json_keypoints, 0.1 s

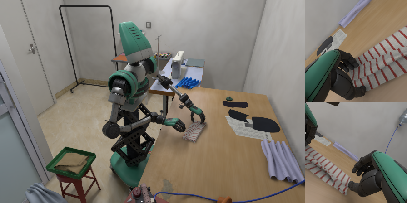R 439 -121 864, 68 1 -74, 74 0 68, 22, tips 15 28 124, 21 65 126, 4 65 126, -12 66 121, -27 67 109. L 525 72 821, 17 -4 -98, -97 18 -17, 51, tips 15 -13 124, 21 -79 125, 4 -79 125, -13 -80 121, -27 -82 110. Base. Camera 616 -1192 1731, -30 81 -51, 94 34 -1
{"right": {"points": [357.6, -123.0, 952.4, 423.4, -121.4, 849.9, 454.0, -121.3, 878.0], "thumb": [15.1, 28.4, 124.5], "index": [20.9, 64.7, 125.7], "middle": [4.0, 65.2, 125.8], "ring": [-12.3, 65.5, 121.3], "little": [-27.4, 66.9, 109.4]}, "left": {"points": [504.6, 77.0, 938.9, 490.5, 78.7, 814.6, 559.4, 65.8, 826.9], "thumb": [15.1, -13.3, 124.3], "index": [20.9, -79.5, 125.4], "middle": [4.1, -79.4, 125.0], "ring": [-12.8, -80.2, 121.3], "little": [-27.4, -82.1, 109.7]}, "base": [0.0, 0.0, 0.000]}

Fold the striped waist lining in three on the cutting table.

{"right": {"points": [357.5, -122.9, 952.3, 423.5, -121.3, 850.0, 454.1, -121.3, 878.2], "thumb": [14.6, 28.3, 124.6], "index": [20.9, 64.8, 125.7], "middle": [4.0, 65.2, 125.9], "ring": [-12.9, 64.8, 121.3], "little": [-27.6, 66.7, 109.9]}, "left": {"points": [505.5, 77.3, 939.1, 490.9, 78.9, 814.8, 559.9, 66.0, 826.9], "thumb": [14.6, -14.9, 124.3], "index": [20.9, -77.1, 125.4], "middle": [4.1, -77.0, 125.0], "ring": [-12.8, -77.8, 121.3], "little": [-27.4, -80.7, 109.7]}, "base": [-0.2, 0.0, 0.000]}
